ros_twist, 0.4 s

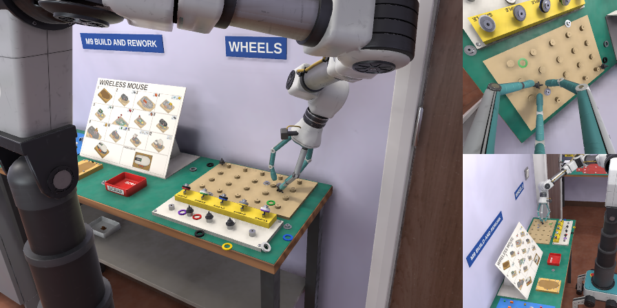R 559 -177 46, -5 40 -91, 81 56 20, 28, tips 0 -20 200, 18 10 200, -18 10 200. Camera -268 -622 545, 73 55 -40, 58 -81 -5

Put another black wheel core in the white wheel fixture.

twist: {linear: {x: 0.001, y: 0.011, z: -0.041}, angular: {x: 0.00, y: 0.01, z: -0.02}}
gripper: {position: 0.028}
thumb: {thumb_x: 0.000, thumb_y: 0.000, thumb_z: 0.000}
index: {index_x: 0.000, index_y: 0.000, index_z: 0.000}
middle: {middle_x: 0.000, middle_y: 0.000, middle_z: 0.000}
